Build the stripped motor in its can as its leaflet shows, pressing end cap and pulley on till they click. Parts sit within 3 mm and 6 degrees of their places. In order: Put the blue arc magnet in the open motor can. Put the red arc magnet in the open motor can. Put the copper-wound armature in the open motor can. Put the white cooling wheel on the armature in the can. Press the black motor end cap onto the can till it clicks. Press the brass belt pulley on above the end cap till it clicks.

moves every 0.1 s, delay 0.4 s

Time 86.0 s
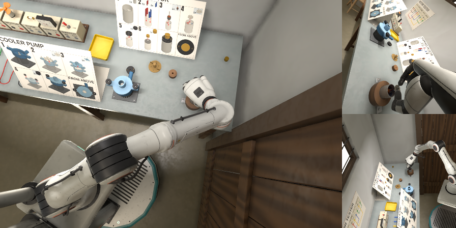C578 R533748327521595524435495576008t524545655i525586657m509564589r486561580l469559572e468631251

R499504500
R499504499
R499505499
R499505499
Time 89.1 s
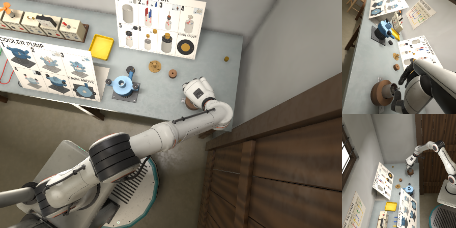C578 R533747327521595524435495576009t525545655i525589657m509562603r486556589l469556580e468631251

Rr500501502l500500503
hold
R499499499
Rl501499501
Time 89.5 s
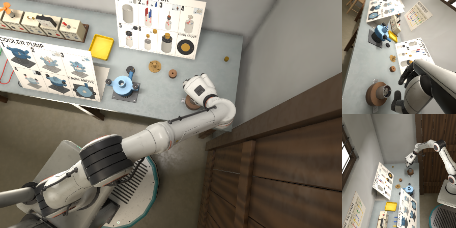C578 R533740327521595524435496576009t525545655i525589657m509562605r486556593l469556582e465628249

Rt500496505i498506507
Rt499480518i496524519
Rt500463522i496545520
Rt500451514i498544510
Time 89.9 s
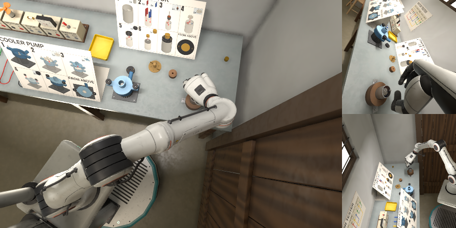C578 R533740327521595524435495576010t525545655i525589657m509562605r486557594l470555585e465628249

Rt499462503i501526501
Rt497480497i501514497
Rt498492497
Rt498497499
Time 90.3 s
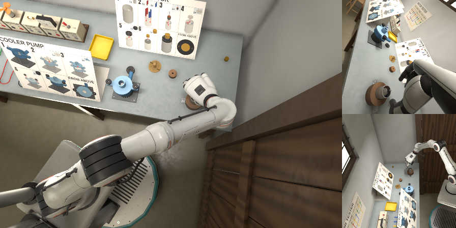C578 R533740327521595524435495576081t524498678i520639678m509562605r486557594l470555585e465628249

hold
hold
hold
R491498504499498500500t500502501i500499501
